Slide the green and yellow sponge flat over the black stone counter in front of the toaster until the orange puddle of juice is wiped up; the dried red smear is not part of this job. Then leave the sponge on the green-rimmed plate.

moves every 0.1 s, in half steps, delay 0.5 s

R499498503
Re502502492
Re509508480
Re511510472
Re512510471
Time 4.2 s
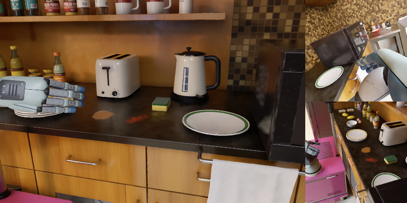C518 R450535374537539584593490464081t513490603i518589604m503590605r489590602l476588586e311523308

Re512512471
R498500501e514512470
Re514512470
Re517512470
Re519512467
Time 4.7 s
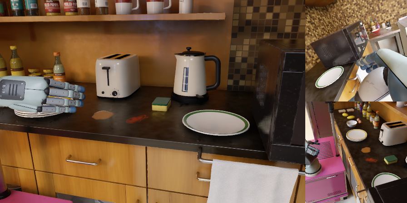C518 R450535374537539584593490464081t513490603i518589604m503590605r489590602l476588586e312524304

Re522514464
Re525516461
Re530520455
R503500508e527510468
R505502518497500499500e518488498
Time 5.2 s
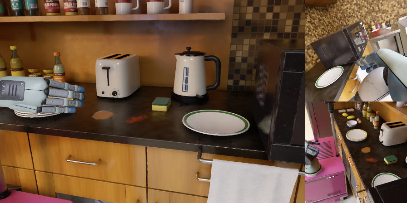C518 R450535374537539584593490464081t513490603i518589604m503590605r489590602l476588586e316527296

R508504538494500502500e508460535
R510506560490500504500e507434567
R513508580488500503500e509418589
R515510595485500502500e516412606
R516510604483500504500
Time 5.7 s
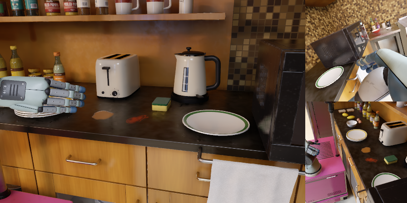C518 R451536375537539584593490464081t513490603i518589604m503590605r489590602l476588586e322531286

R516508604484500505500
R514508605484500505500
R514508605485500502500
R514508605485500502500e540452593
R513506606484500505500e553458575
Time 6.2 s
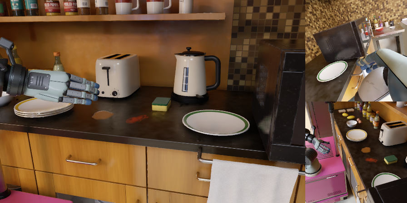C518 R454538394536550579593489465081t513490603i518589604m503590605r489590602l476588586e325514305

R512506604484498505500e555464572
R512506604483498504500e561466570
R513506603483500504500e570470565
R513508603486500504500e579472561
R516508604486500504500
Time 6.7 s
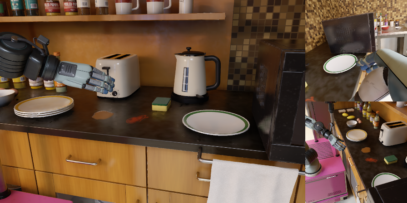C518 R459541422534562571593488467081t513490603i518589604m503590605r489590602l476588586e334497334

R515508602483500504500
R516512604483500504500
R519514601485500502500
R521516600486500504500
R522518598486500504500
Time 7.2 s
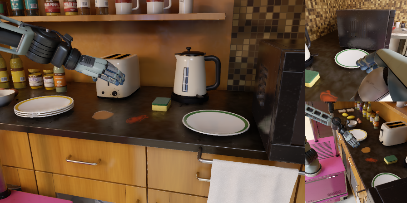C518 R462544449530573561594487469081t513490603i518589604m503590605r489590602l476588586e352488352

R527522599484498505500
R532526596483498504500
R537532583485500502500
R536536567488500503500
R534534550490500504500
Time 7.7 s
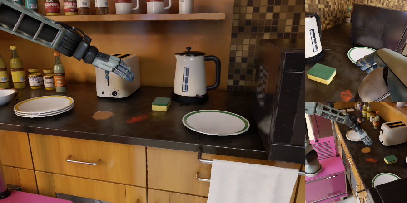C518 R468548476527583549595486471081t513490603i518589604m503590605r489590602l476588586e381484368

R525524529494500502500
R516514514497500499500
hold
hold
R499498498500500500500
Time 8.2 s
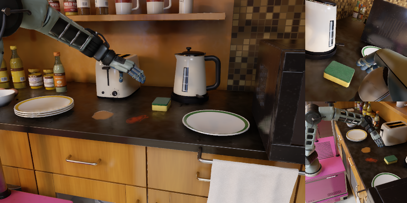C518 R477556497524590538595486473081t513490603i518589604m503590605r489590602l476588586e411492387

hold
R503500501
R513502501
R528506503
R548512505
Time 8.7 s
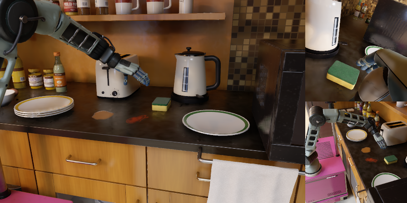C518 R481560501523591535595486473081t513490603i518589604m503590605r489590602l476588586e416495392

R562518508
R572526509
R569534508
R559540507
R542542506500498500500
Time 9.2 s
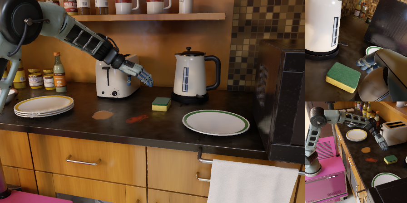C518 R486561502523591534595486473081t513490603i518589604m503590605r489590602l476588586e419496393

R528544503
R517540504
R508534502
R504528500
R500524500
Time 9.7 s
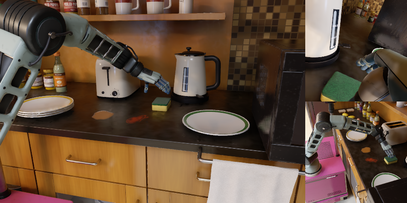C518 R503571504523591534595486473081t513490603i518589604m503590605r489590602l476588586e429502399

R498516501
hold
R499500498
hold
hold
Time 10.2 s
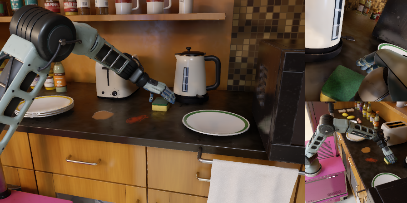C518 R507581505523591534596486474081t513490603i518589604m503590605r489590602l476588586e434506402

hold
hold
R496494498
hold
hold
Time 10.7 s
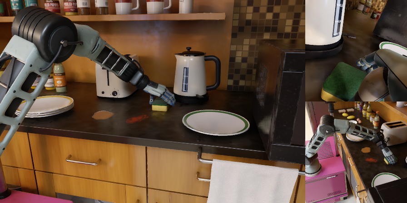C518 R507583505523591534596486474081t513490603i518589604m503590605r489590602l476588586e435507403

R497498499
hold
Rt500503501i500497501m500497500r500497500l500498501
Rt500511501i500489501m500488500r500488500l500491504
Rt500512501i500488501m500488500r500488500
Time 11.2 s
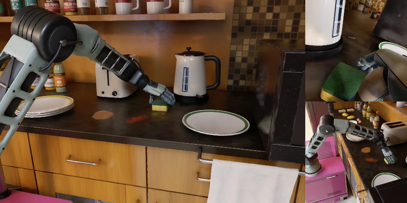C518 R507582505523591534596486474081t513490603i518589604m503590605r489590602l476588586e434507402

Rt500503501i500498500m500499500r500494500l500495502
Rt500507501i500497500m500499500r500497500l500497502
Rt500499500i500501500r500497500l501497502
Rt500506500i500496500m500496500r500496500l501496502
Rt500510500i500495500m500496500
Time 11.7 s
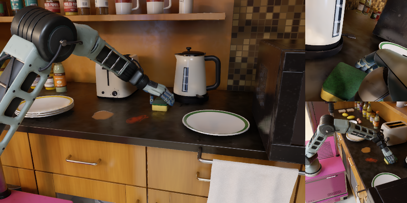C518 R507582505523591534596486474079t513494604i518584606m503585605r490585602l476584588e434507402

R497496499t500514500i500493500m500496500
R491486496t500513500i500493501m500496500r500497500l500498500
R482474495t500511499i500493500m500496500r500496500l500497500
R463464486500498500500m500496500r500495500l500497500
R439456479500492500500t500504499i500497499l500497500
